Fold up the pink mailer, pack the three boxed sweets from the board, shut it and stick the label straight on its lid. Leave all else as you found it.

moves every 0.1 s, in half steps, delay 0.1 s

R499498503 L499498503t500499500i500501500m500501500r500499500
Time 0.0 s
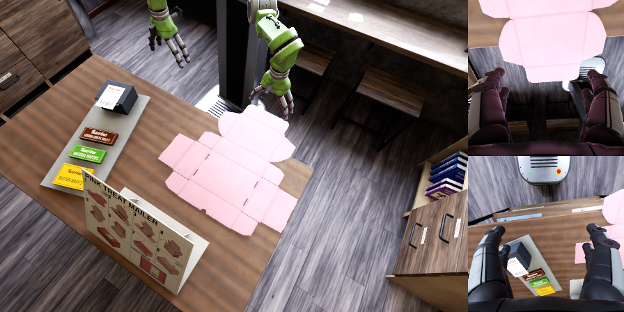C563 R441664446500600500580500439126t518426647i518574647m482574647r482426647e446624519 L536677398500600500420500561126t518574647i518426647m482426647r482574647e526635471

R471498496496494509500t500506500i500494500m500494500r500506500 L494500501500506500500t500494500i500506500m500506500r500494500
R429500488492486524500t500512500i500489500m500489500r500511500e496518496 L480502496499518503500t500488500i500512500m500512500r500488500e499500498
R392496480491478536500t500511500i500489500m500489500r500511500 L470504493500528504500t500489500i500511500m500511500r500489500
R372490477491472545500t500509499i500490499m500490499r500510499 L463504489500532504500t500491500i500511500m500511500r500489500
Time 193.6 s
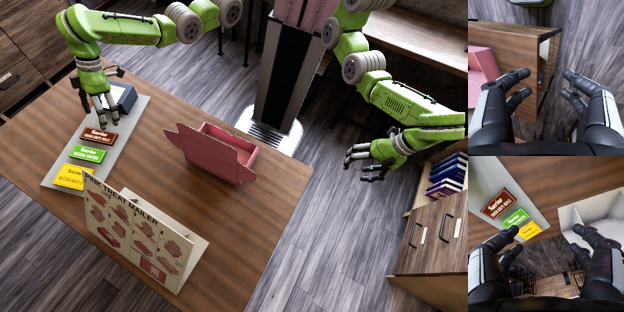C563 R397655364485591462573484434085t519449647i518551647m482550647r482450647e460627437 L599673332469595501584528455050t519533647i518467647m482467647r482533647e604637404

R422478420487470540500
R452484453491482527500
R481492485
hold
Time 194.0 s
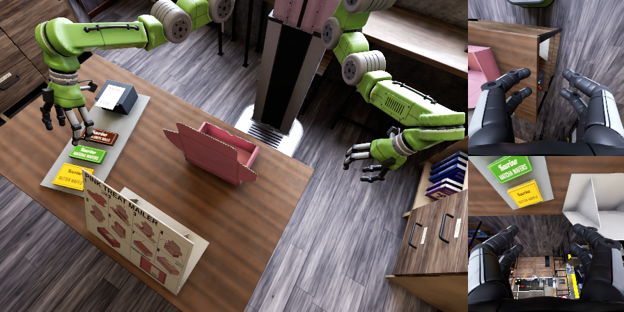C563 R382651349473583451587499451085t519449647i518551647m482550647r482450647e453620430 L599673332469595501585528455050t519533647i518467647m482467647r482533647e604637404

hold
R503498501498500501500
hold
B500497502
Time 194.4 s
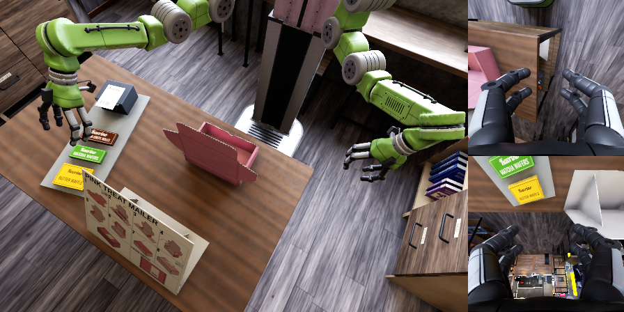C563 R381651348472582450587500451085t519449647i518551647m482550647r482450647e453621430 L599673332469595501585528455050t519533647i518467647m482467647r482533647e604637404

B499490505
B498479511
B497469517
B496459522
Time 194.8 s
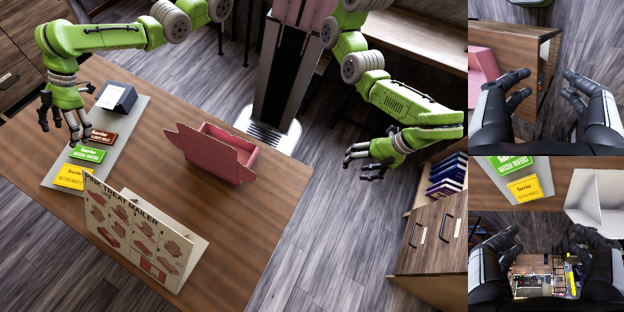C563 R381651347472582450588501452085t519449647i518551647m482550647r482450647e451621431 L599673334468595501585529456050t519533647i518467647m482467647r482533647e601637406

L495494507 B496451525
B496444529
B496439532
B495436534
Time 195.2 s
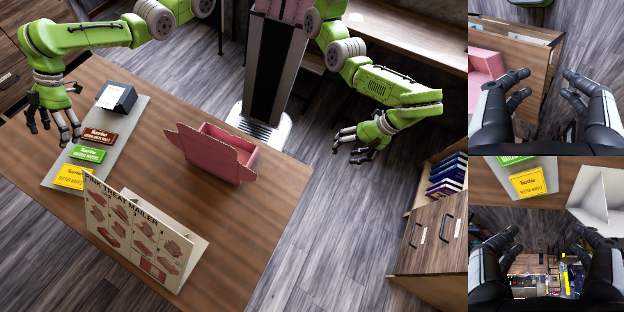C563 R373651346476582448591500459085t519449647i518551647m482550647r482450647e438621433 L592672348469595498588528462050t519533647i518467647m482467647r482533647e590637420

B495436534
B495437534
B496438532
B496443530
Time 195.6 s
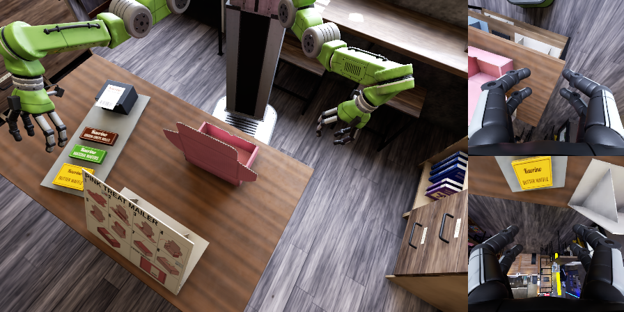C563 R364651341482582446595500468085t519449647i518551647m482550647r482450647e420621435 L581672366469595495591528471050t519533647i518467647m482467647r482533647e572637437

B496449527
B496457523
B497465518
B498476513
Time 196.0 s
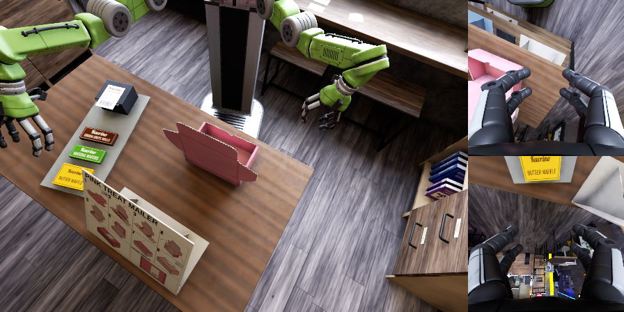C563 R356652337486582445597500476085t519449647i518551647m482550647r482450647e405621435 L571672379470595493594528479050t519533647i518467647m482467647r482533647e557637449

B499486508
hold
hold
hold
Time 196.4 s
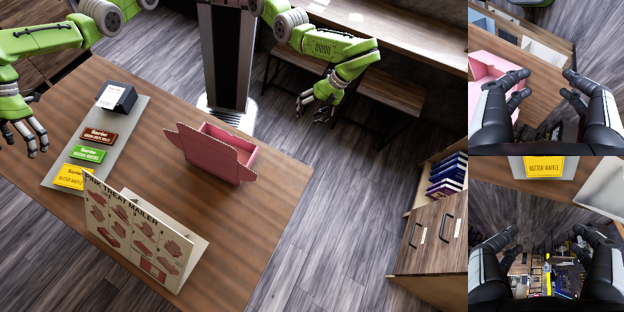C563 R354651336488582444598500478085t519449647i518551647m482550647r482450647e400621435 L567672383470595492594528481050t519533647i518467647m482467647r482533647e552637452

hold
hold
hold
hold
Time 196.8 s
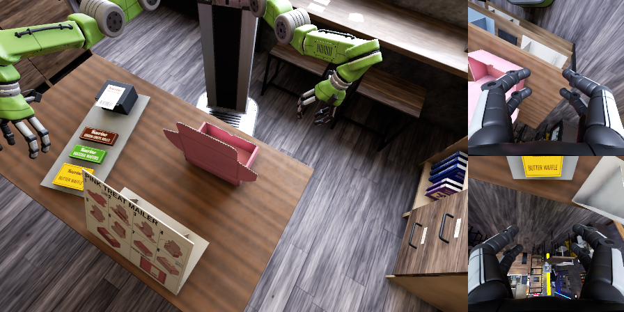C563 R355651335487582444598500478085t519449647i518551647m482550647r482450647e400621435 L568673383470595492594529481050t519533647i518467647m482467647r482533647e552637452

hold
hold
hold
R502504504e499504498 L501504502e501506497
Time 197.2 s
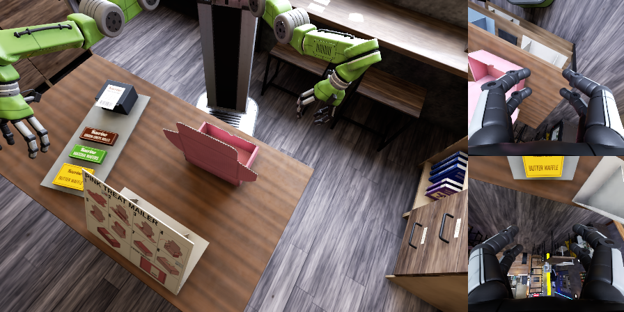C563 R355651336488582444598500478085t519449647i518551647m482550647r482450647e400621435 L568673383470595492594528481050t519533647i518467647m482467647r482533647e552637452

R500516504e499516498 L499516503e501518497
R499532503e499530498 L499530503e501534497
R501544502e499540498 L499544503e501544497
R501552502e500546500 L501554502e501552497
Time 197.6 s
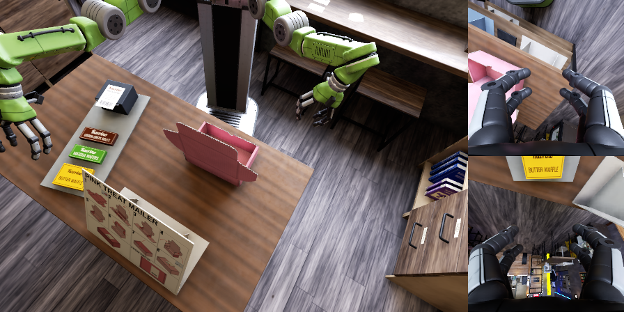C563 R355655336488582444598500478085t519449647i518551647m482550647r482450647e400625435 L568676383470595492594528481050t519533647i518467647m482467647r482533647e552641452

R501554502e500550500 L501556502e501554497
R502548504e499548498 L501548502e501550497
R502544504e499544498 L499544503e501548497
R499540503e499542498 L499542503e501546497
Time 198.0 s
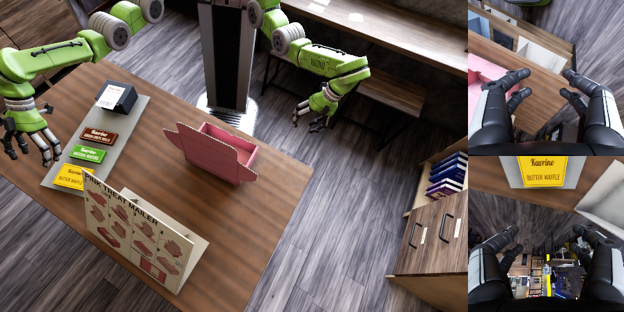C563 R355666336488582444598500478085t519449647i518551647m482550647r482450647e400635435 L568687383470595492594528481050t519533647i518467647m482467647r482533647e552651453

R499544503e499544498 L501544502e501546497
R501542502e499544498 L501544502e501546497
R502544504e499544498 L501544502e501546497
R501542502e499542498 L501542502e501544497
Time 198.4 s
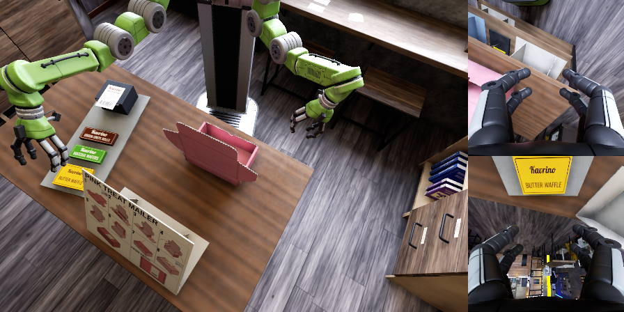C563 R355676336488582444598500478085t519449647i518551647m482550647r482450647e400645435 L568697383470595492594528481050t519533647i518467647m482467647r482533647e552661453

R501542502e499540498 L501542502e501544497
R501536502e499538498 L499538503e501540497
R502526504e498532496 L499526503e501532497
R500510504e499516498 L501512502e500518496
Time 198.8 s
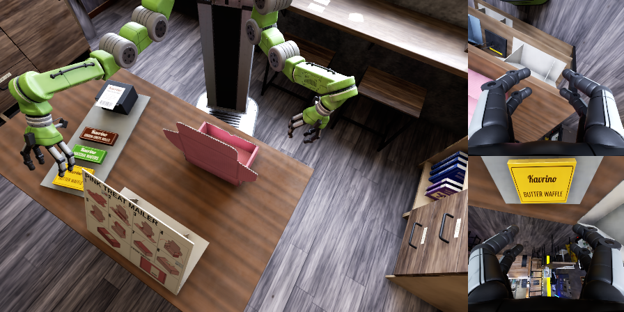C563 R355685335488582444598500478085t519449647i518551647m482550647r482450647e400654435 L568706383470595492594528481050t519533647i518467647m482467647r482533647e552670453

Le503506496
R501498502e499498498 Le501500497
hold
R501500502
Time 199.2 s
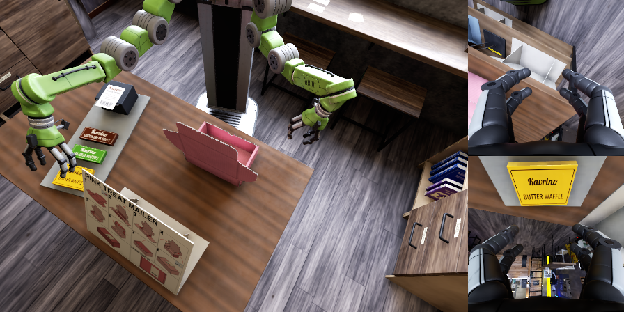C563 R355686336487582444598500478085t519449647i518551647m482550647r482450647e400656435 L568707383470595492594528481050t519533647i518467647m482467647r482533647e552672452

Rr500499500
Rt500494500i500506500m500506500r500493500
Rt500478497i500522497m500522497r500477497
Rt500462489i500539490m500539490r500461490
Rt500460483i500542483m500543483r500458483
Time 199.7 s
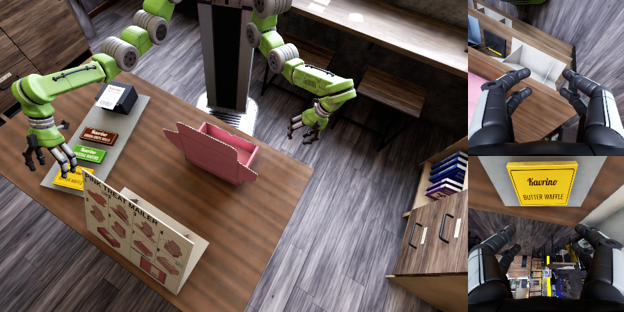C563 R355686336487582444598500478102t519440646i518559646m482558647r482441647e400656435 L568707383470595492594528481050t519533647i518467647m482467647r482533647e552672452

Rt500474485i500530484m500530484r500470484
Rt500487491i500515490
hold
hold
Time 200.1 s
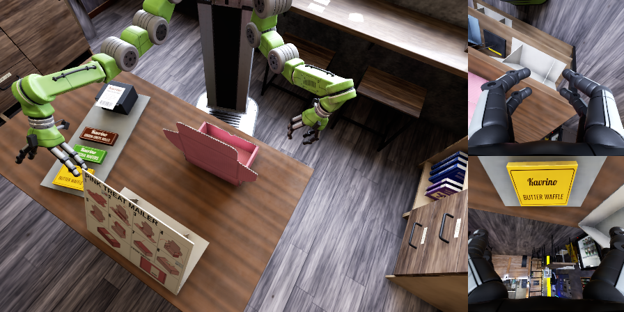C563 R355686336487582444598500478126t519404633i518601630m482600630r482399630e400656435 L568707383470595492594528481050t519533647i518467647m482467647r482533647e552672452

Rt499500498
hold
R501500502t500502501i500498501m500498501r500502501
R498522505t500507506i500492505m500492505r500508505
R496550509t500512511i500487509m500487509r500513508
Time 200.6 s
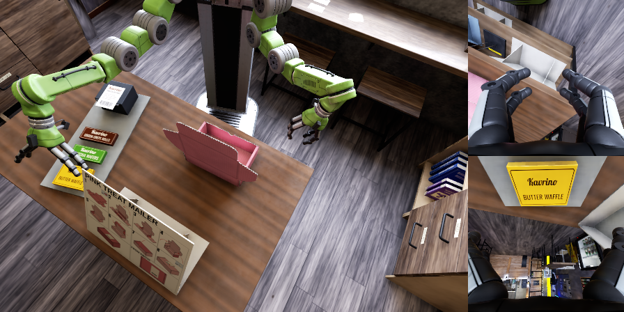C563 R355686336487582444598500478126t518400627i518602629m482600630r482398629e400656435 L568707383470595492594528481050t519533647i518467647m482467647r482533647e552672452

R495568512t500512509i500487508m500487508r500512507
R495566512t500513509i500489507m500490507r500511507
R498546510t500506504i500492505m500493505r500511507
Rt500503502m500495503r500504503
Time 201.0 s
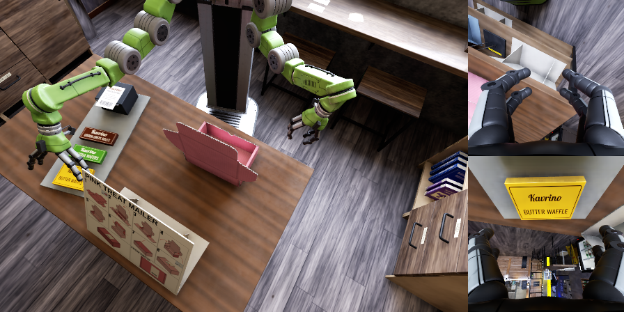C563 R354699337488582444598500478126t518414639i518587638m482586639r482412638e401663437 L568708383470595492594528481050t519533647i518467647m482467647r482533647e552672452

R501500502t500502502i500496503m500494503r500504503
Rt500503502i500496503m500496502r500503502
Rt500504502
Ri500494503m500495503r500506503
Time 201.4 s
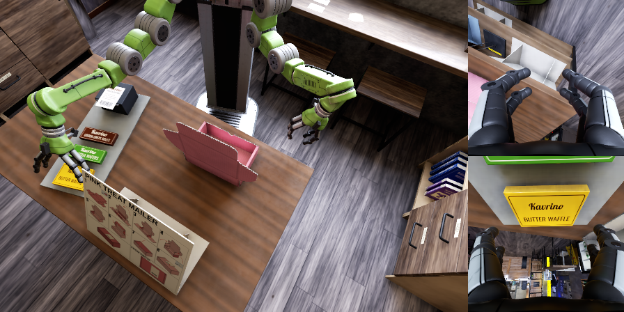C563 R354701338488582444598500478126t518418642i518582642m482580643r482418642e401664438 L568707383470595492594528481050t519533647i518467647m482467647r482533647e552672452

Rt500499500i500499501m500500501r500501501
Rt500501500i500496501m500497501r500503501
R501510502t500501500i500501499m500501499r500499499
R501524502t500501500
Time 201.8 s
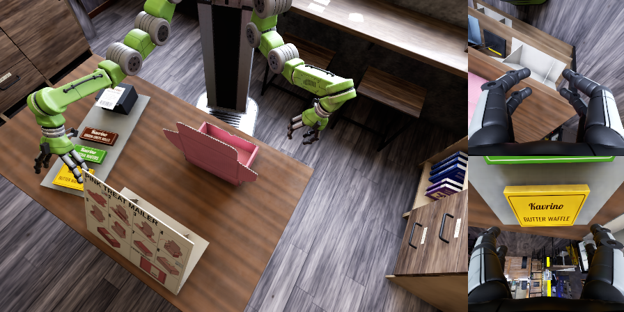C563 R354701338488582444598500478126t518420643i518578645m482578645r482422644e401664438 L568708383470595492594528481050t519533647i518467647m482467647r482533647e552672452

R502534504
R500534504r500499500
R499534503m500501500
R501534502
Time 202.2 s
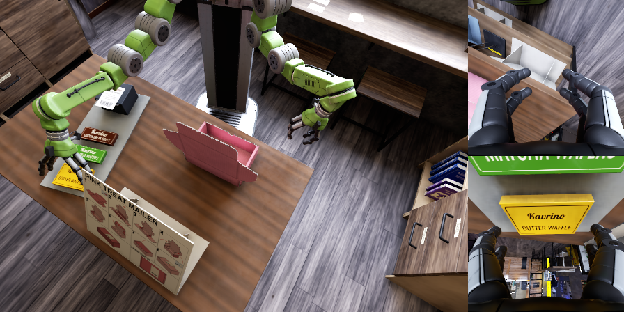C563 R354707338488582444598500478126t518421644i518578644m482578644r482421644e401667438 L568708383470595492594528481050t519533647i518467647m482467647r482533647e552672452

R501522502
R502510504
hold
Rt500502501m500497501r500502501
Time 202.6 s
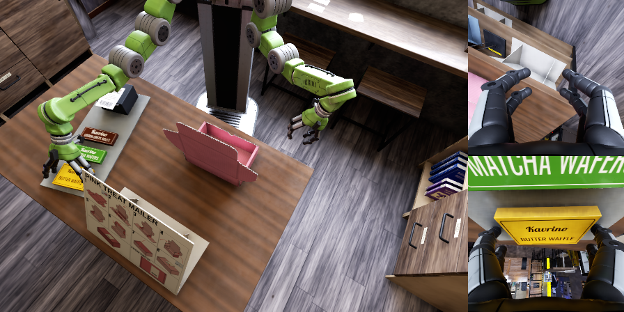C563 R353712338488582444598500478126t518421643i518578644m482579644r482421644e401668439 L568708383470595492594528481050t519533647i518467647m482467647r482533647e552672452

Rt500507503i500495503m500491503r500507503
R501498502t500511503i500490503m500487503r500512503
Rt500509502i500489503m500491502r500511502
Ri500490501m500490500r500511500
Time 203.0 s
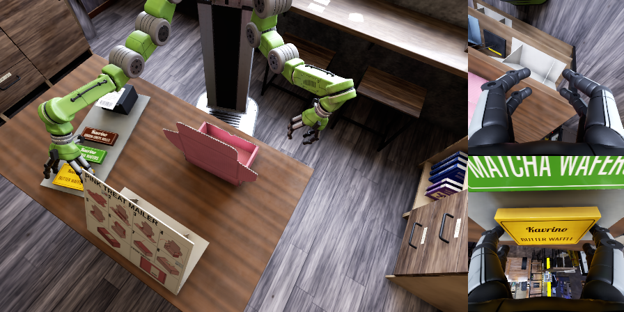C563 R353712338487582444598500478126t518427646i518574646m482571646r482428646e401668439 L568708383470595492594528481050t519533647i518467647m482467647r482533647e552672452

Rt500504500i500487500m500489499r500511499
Rt500506500i500487500m500490499r500509499
Rt500508501i500497501m500495500r500505500
Rt500503502i500493502m500497501r500504501
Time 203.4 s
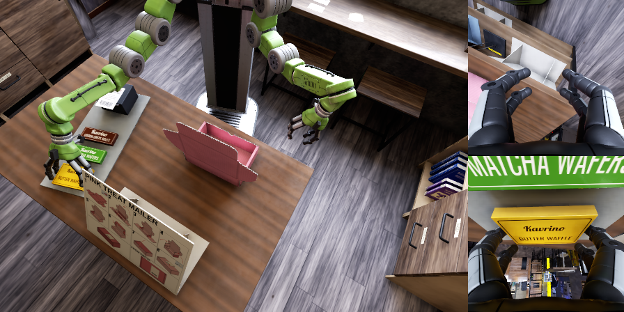C563 R354712338488582444598500478117t518432646i518565645m482557646r482442646e401668439 L568708383470595492594528481050t519533647i518467647m482467647r482533647e552672452

Rt500506503i500485504m500490502r500510502
Rt500511503i500476503m500483501r500517501
Ri500477503
Rt500517501i500473501m500486499r500514499
